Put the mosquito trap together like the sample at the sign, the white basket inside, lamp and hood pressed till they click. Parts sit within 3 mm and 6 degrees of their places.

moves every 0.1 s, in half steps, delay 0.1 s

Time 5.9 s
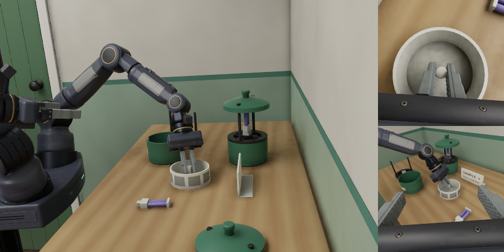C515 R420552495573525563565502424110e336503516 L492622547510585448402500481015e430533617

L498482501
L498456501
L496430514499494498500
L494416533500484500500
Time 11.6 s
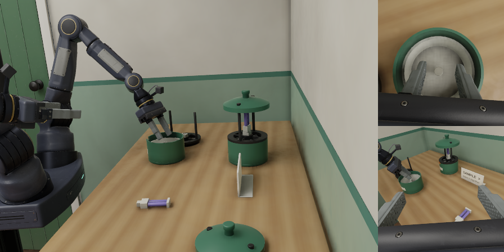C515 R420552496573525563565502424110e336503516 L469606605544585470442501418043e390504640

L463428502
L467440502
L479462501
L492482501
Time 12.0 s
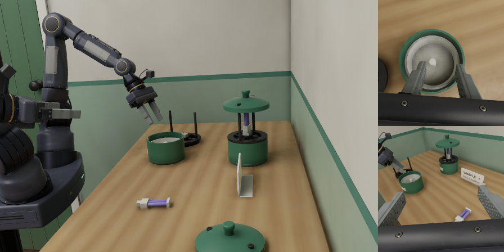C515 R420551496573525563565502424110e336503516 L462591605544585470442501418043e374502644

hold
hold
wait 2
L497500499
hold
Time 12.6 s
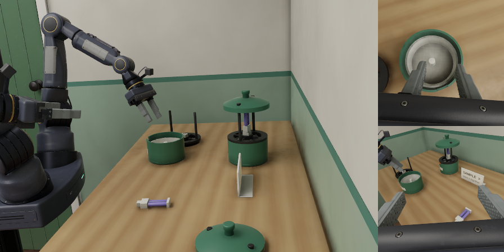C515 R420551496573525563565502424110e336503516 L462590605544585470442501418043e372502646

hold
hold
L506500517506510498519
L513500532513520496500
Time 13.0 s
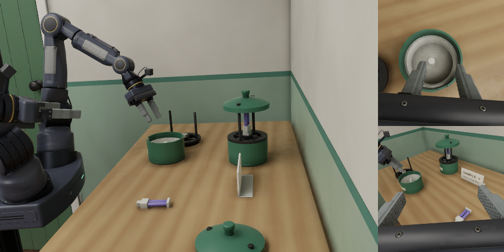C515 R420551496573525563565502424110e336503516 L462590605544585470441501419043e372502646

L511500532518528496500
L508500525520532496500
L506500519519532494500
L504500520519534494500
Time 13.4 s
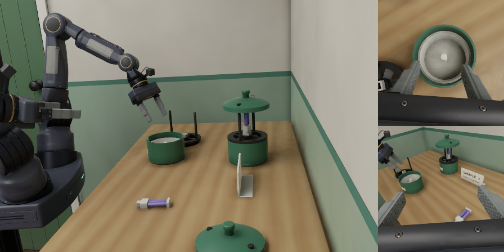C515 R420551496573525563565502424110e336503516 L464591612540587472426513434062e374502646

L504500520518534496500
L506500519518534496500
L506500519518534496500
L504498520518534496500
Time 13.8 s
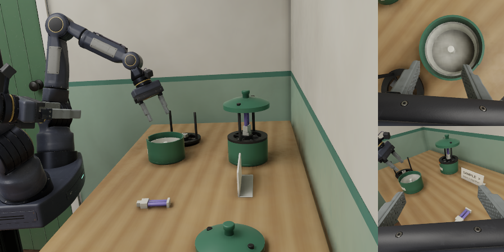C515 R420551496573525563565502424110e336503516 L466591616536590475412524458062e376502645

L504500520518534496500
L504500520518534496500
L504500520516534497500
L506500519516534497500
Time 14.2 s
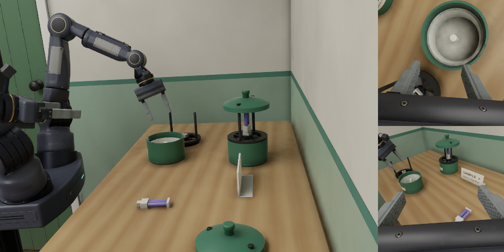C515 R420551496573525563565502424110e336503516 L467591620532592478406530486062e378502645

L504500520516534497500
L504500520516536497500
L504500520515536499500
L506500519515536499500
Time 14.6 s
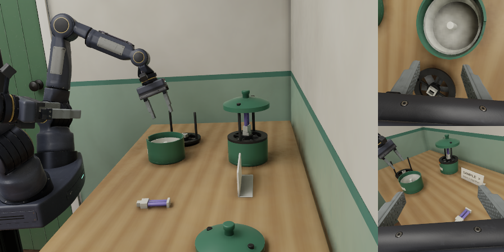C515 R420551496573525563565502424110e336503516 L468591624528594480406532515062e381503645

L506500519514536498500
L504498520514536498500
L504498518513536500500
L504500520513536500500
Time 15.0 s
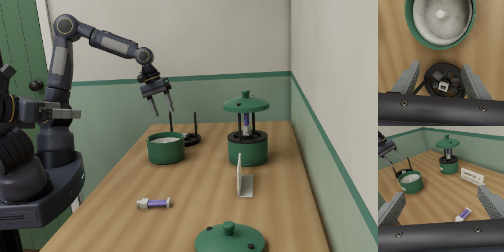C515 R420551496573525563565502424110e336503516 L469591628524596483415529543062e384504645

L504500520513536500500
L504498520513536500500
L504500520513536500500
L504500520511536501500
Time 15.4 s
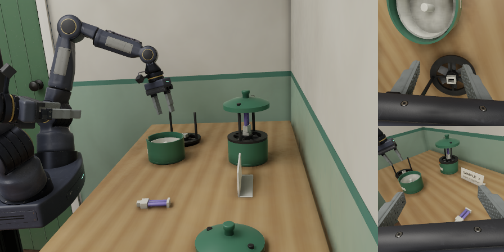C515 R420551496573525563565502424110e336503516 L471591632520597486430524568062e387505645

L506500517511536501500
L506500519511536501500
L504498520511538501500
L504498520509538501500
